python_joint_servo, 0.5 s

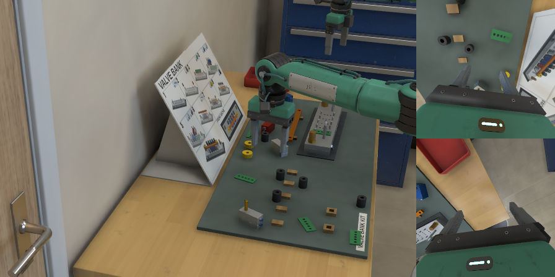R joints 92 15 -85 68 -91 96 -127, 704 -51 151, 0 0 -100, 0 -100 0, 110. L joints 85 72 -86 79 89 -89 -75, 589 596 83, 0 -1 -100, 99 14 0, 68. Torso joints 570. Base. Camera -92 1880 837, 50 -74 -46, -82 -57 2
right.servo_j([1.601, 0.261, -1.478, 1.184, -1.584, 1.674, -2.218])
right.gripper.move(0.110)
left.servo_j([1.485, 1.251, -1.495, 1.379, 1.554, -1.554, -1.302])
left.gripper.move(0.068)
torso.move(0.570)
base.move(0.000, 0.000, 0.000)

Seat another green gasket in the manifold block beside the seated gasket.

right.servo_j([1.602, 0.262, -1.477, 1.186, -1.583, 1.675, -2.217])
left.servo_j([1.466, 1.188, -1.541, 1.073, 1.573, -1.489, -1.593])
